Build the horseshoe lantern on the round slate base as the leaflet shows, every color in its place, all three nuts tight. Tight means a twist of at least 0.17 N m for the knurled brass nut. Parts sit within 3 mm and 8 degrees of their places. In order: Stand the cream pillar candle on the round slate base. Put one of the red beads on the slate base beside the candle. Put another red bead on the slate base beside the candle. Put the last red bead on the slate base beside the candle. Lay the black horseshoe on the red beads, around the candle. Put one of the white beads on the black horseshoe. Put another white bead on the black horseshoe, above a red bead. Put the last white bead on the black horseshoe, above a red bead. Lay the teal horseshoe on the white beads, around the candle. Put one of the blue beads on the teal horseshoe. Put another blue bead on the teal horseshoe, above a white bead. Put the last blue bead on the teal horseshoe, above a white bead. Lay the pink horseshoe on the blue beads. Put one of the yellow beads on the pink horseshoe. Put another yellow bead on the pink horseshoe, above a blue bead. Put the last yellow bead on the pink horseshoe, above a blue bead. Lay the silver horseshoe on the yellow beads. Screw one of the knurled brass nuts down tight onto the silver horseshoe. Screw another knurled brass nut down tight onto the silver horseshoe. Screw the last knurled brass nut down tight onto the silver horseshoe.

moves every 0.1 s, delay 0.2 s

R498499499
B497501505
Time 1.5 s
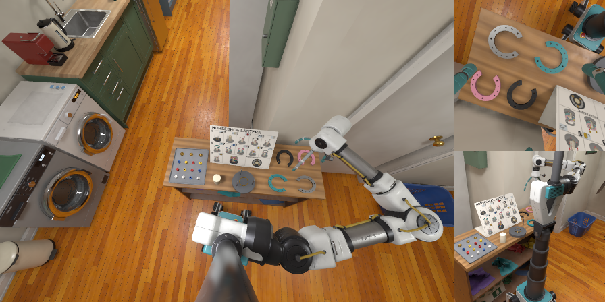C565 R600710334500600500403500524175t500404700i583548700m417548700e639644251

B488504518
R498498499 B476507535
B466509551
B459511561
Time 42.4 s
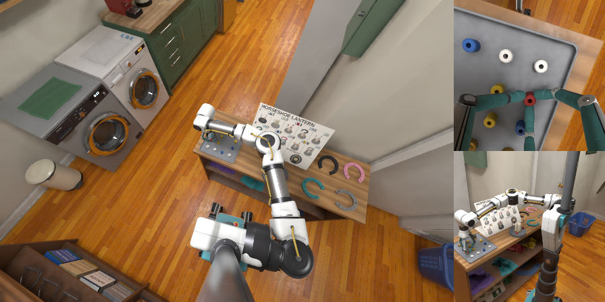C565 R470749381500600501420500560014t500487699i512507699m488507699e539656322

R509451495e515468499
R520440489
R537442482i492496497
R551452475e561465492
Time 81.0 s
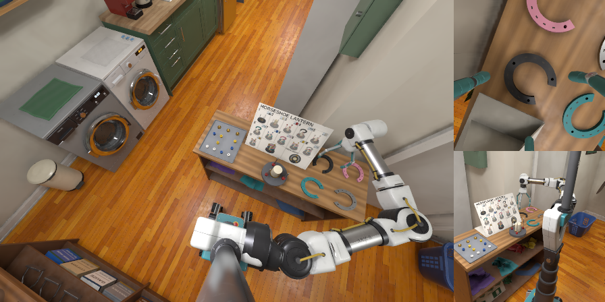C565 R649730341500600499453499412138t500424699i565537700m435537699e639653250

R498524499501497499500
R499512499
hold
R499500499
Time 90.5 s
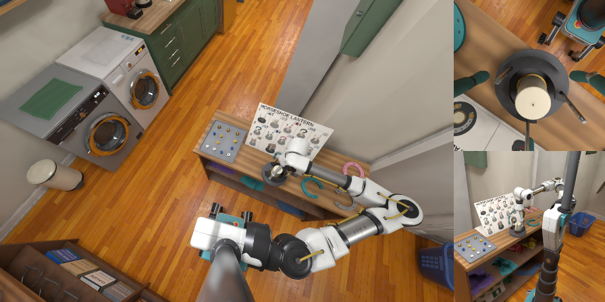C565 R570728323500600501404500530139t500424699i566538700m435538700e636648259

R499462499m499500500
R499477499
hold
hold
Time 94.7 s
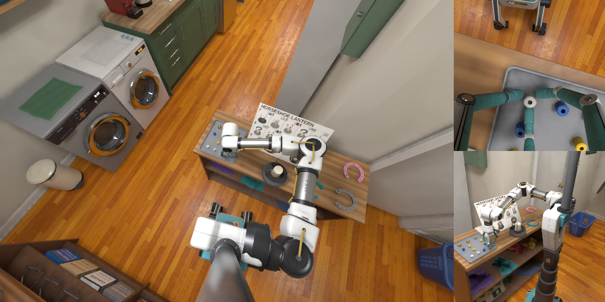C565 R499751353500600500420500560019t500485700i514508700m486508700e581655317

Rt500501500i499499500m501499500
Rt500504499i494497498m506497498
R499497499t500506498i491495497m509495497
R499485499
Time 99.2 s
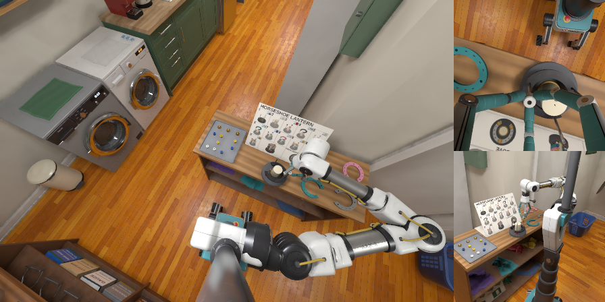C565 R581718314500600500420500560014t500487699i511507699m488507699e640646244

R499516499
R499526499
R499532499
R499537499t500504499i494497498m507497498
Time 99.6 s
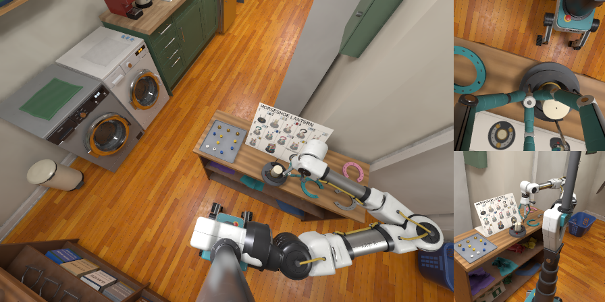C565 R581724314500600500420500560014t500487699i511506699m488507699e640648245

R499536499
R499528499m508496498
R498517499m508495497
R498507499
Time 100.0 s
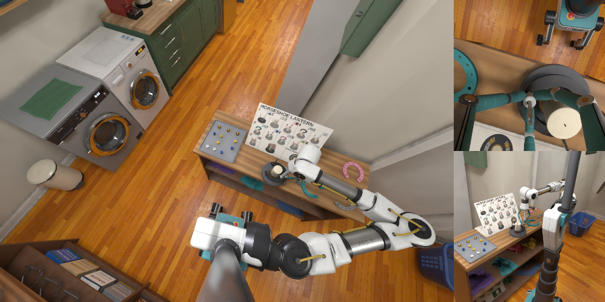C565 R581736314500600500420500560014t500487699i512507699m488507699e640653245

hold
R499500499
hold
hold
Rt500503499i495498498m507497498
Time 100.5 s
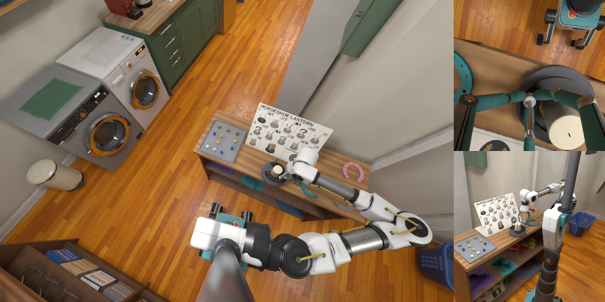C565 R581738314500600500420500560014t500487699i512507699m488507699e640654245

R499500499t500501499i498499499m502499499
Rt500499500i501500500m499500500
R499498499t500498500i501501500m499500500
R498485500t500498500i502501500m498501500e501493496
R498469500t500497500i502501500m498501500e501487495
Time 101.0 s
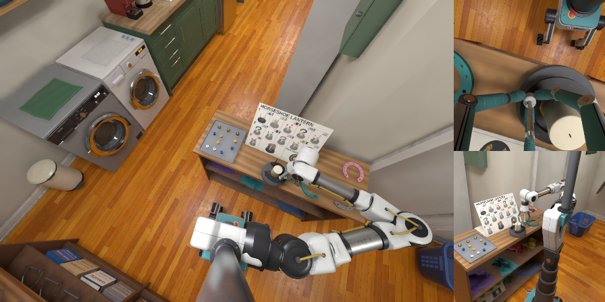C565 R581739314500600500420500560016t500486699i513507699m487508699e640654245

R498448500t500495500i504502500m496502500e500481493
R496436500e499478496
R484438506e495475512
R468450514i501501500e490474531
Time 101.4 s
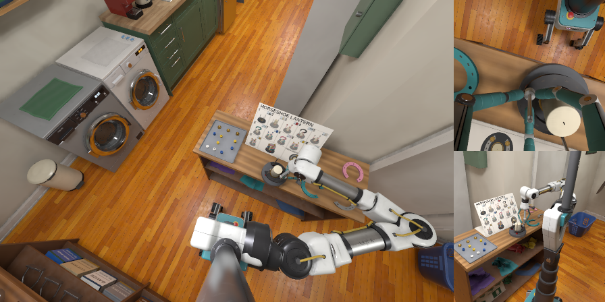C565 R581727314500600500420500560024t500481699i516509699m483509700e640648244

R450471524e484477551
R438489530e477481563
R432502532e470486569
R430508531
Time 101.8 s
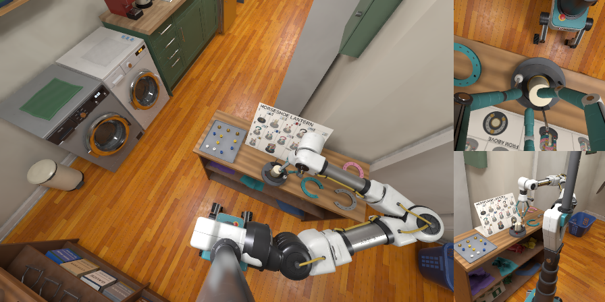C565 R569711320500600500420500560027t500480699i518510699m482510700e634639261

R431510531
R431510531
R431510532e454500557
R431510532e450500553
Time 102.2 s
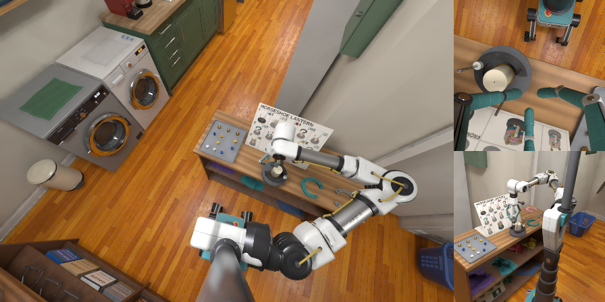C565 R546715330501600499420501560028t500480699i518510699m482510700e620636285

R432511531e447502549
R431511531e445506545
R432511532e442506541
R431511532
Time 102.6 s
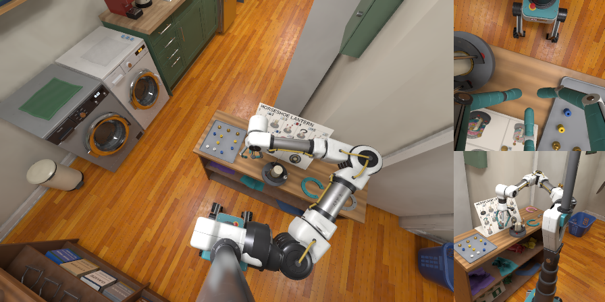C565 R522718341501600499420501560028t500480699i518510699m482510700e600636304

R432511532
R432513531
R433519530
R437525529e438520519
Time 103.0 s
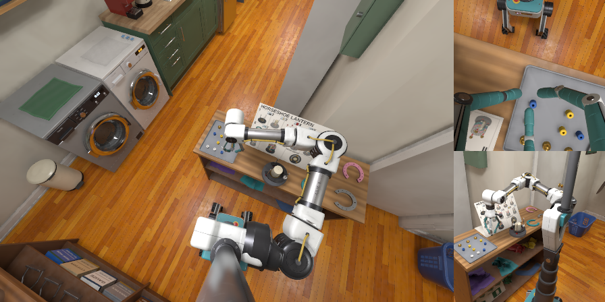C565 R499723353501600499420501560028t500480699i518510699m482510700e578640317

R450534523e450523513
R465540516e464525508
R481538508e481523504
R492530503
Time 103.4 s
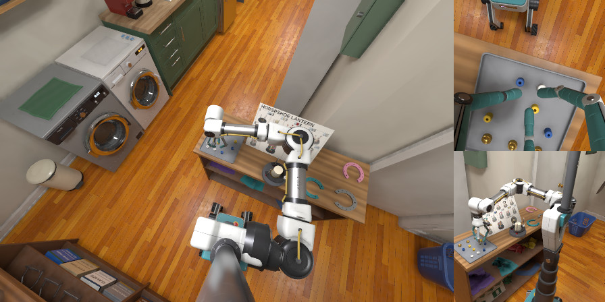C565 R479732362501600499420501560028t500480699i518510699m482510700e559647322

R498517500
hold
hold
hold
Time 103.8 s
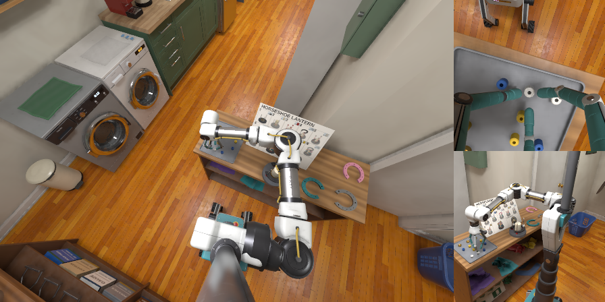C565 R476742364500600500420500560028t500480699i518510699m482510700e556652322

R500509499
R500519499
R500523499
R499519499
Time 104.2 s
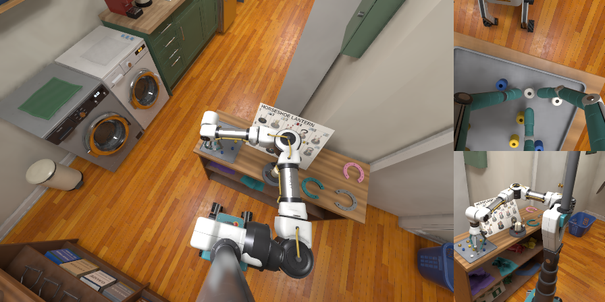C565 R476744364500600500420500560028t500480699i518510699m482510700e556653322

R499512499
hold
hold
hold
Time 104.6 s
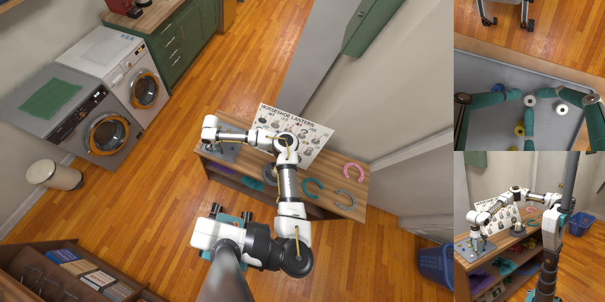C565 R476750363500600500420500560028t500480699i518510699m482510700e556657322

Rt500501500i498499500m503499500
Rt500504500i496498500m505498500
Ri496498500
Rt500504501i496497500m504497500
Rt500504500i497498500
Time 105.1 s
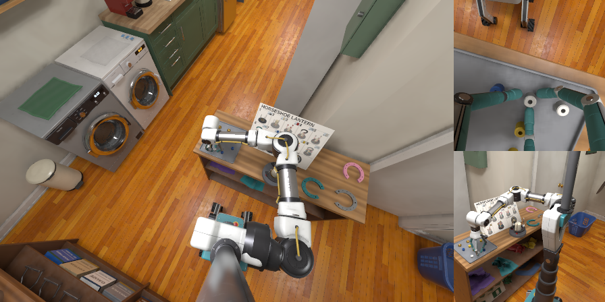C565 R476751364500600500420500560021t500483699i515509699m486509700e556657322

Rt500503499i496497498m504497498
Rt500506497i491495496m509495496
Rt500505498i492495497
R499497499i493496498
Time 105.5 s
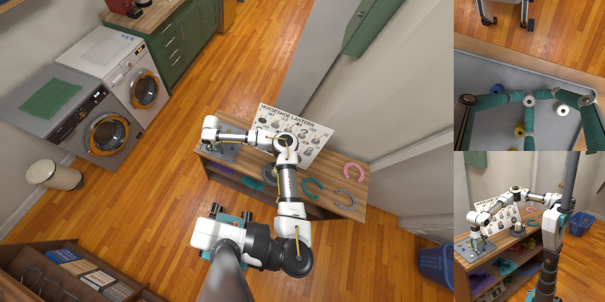C565 R476751364500600500420500560015t500486699i512507699m488507699e556657322

R499485499
R501469498e505482499
R508451495e514470497
R517441489e525464494
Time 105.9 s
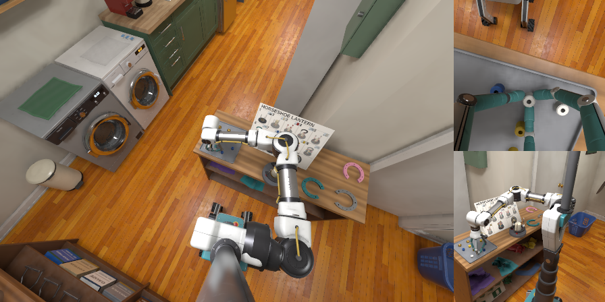C565 R476748363500600500420500560014t500486699i512506699m489506699e556654322

R531442481e540465490
R544450474e551470485
R554461469e560476480
R560470466e564481475
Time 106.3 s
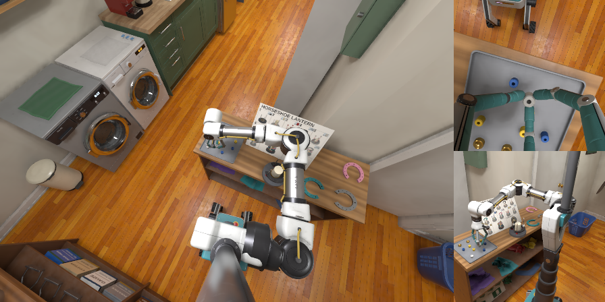C565 R484730360500600501420499560014t500486699i512506699m489506699e569643320

R562476464e563484471
R563478463
R562480463
R563482463i492497498m507495498
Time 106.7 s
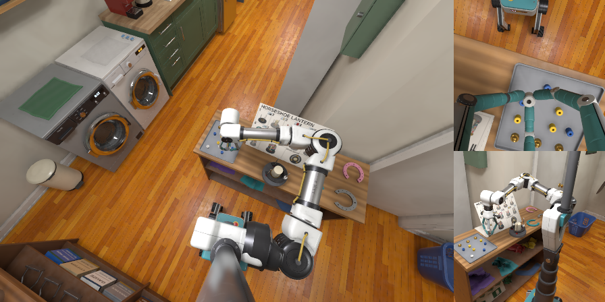C565 R504719348500600501420499560014t500486699i512506699m489506699e591636310

R563485463e559495452
R564487463e557497447
R563490463e554500443
R563494463e551505439
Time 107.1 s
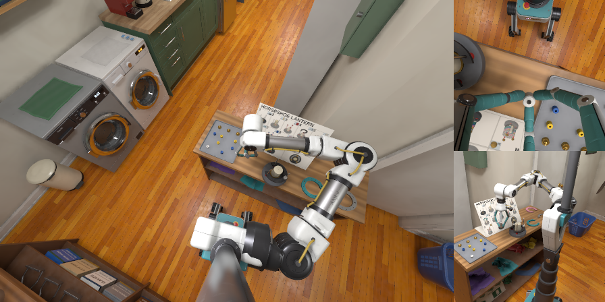C565 R527713336499600501420499560014t500486699i511507699m488506699e612634294

R558498465
R551502469
R536507479
R521511487i493496497m509496497
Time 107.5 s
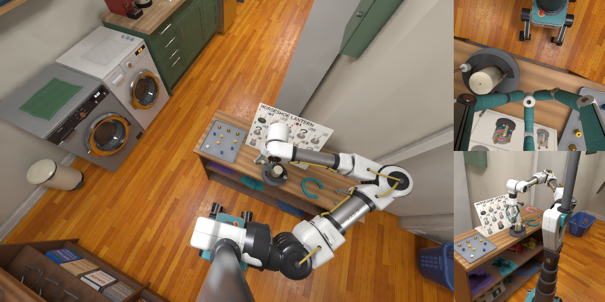C565 R549711324499600501420499560014t500486699i511507699m488506699e628636273

R508509494
hold
hold
hold
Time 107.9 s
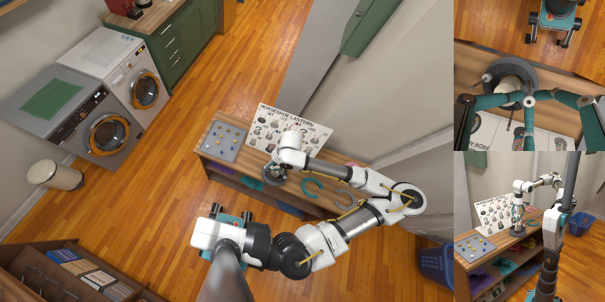C565 R556715320500600500420500560014t500486699i511507699m488506699e631639268

hold
R498502500
R497504500
R497506500
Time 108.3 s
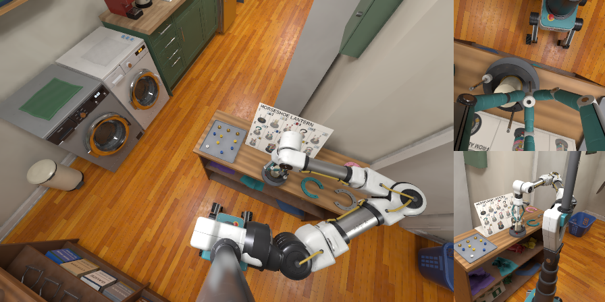C565 R556715320500600500420500560014t500486699i511506699m488506699e631639268

R498505500
R498505500
hold
R498502499
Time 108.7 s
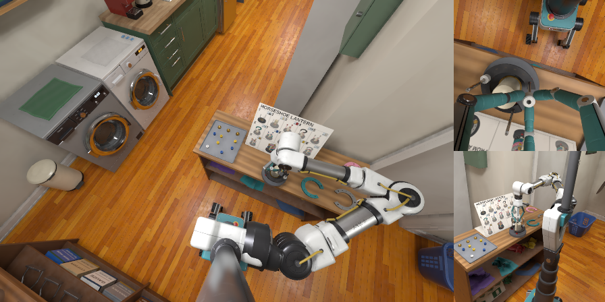C565 R556717320500600500420500560014t500486699i511507699m488506699e631640269

hold
hold
R499499499
hold
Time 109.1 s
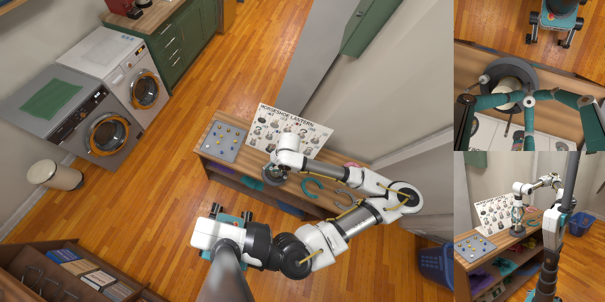C565 R556718320500600500420500560014t500486699i511506699m488506699e631641269

R499501499
R499504499
R499510499
R499517499
R499526499
R499533499e502515500
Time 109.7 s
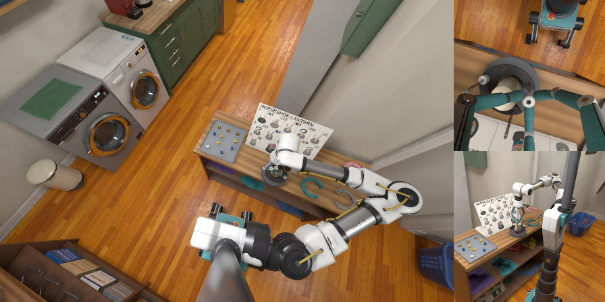C565 R556720320500600500420500560014t500486699i511506699m489507699e632643269

R499536499
R499537499
R499528499
R499518499
